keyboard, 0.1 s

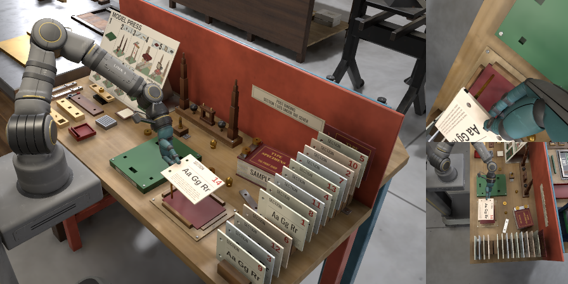R -78 770 926, 56 6 -83, -4 100 4, 0, tips 13 34 104, 17 46 105, 3 44 105. Base. Camera 1765, 2 60 80, 100 -3 0

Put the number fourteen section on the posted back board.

-
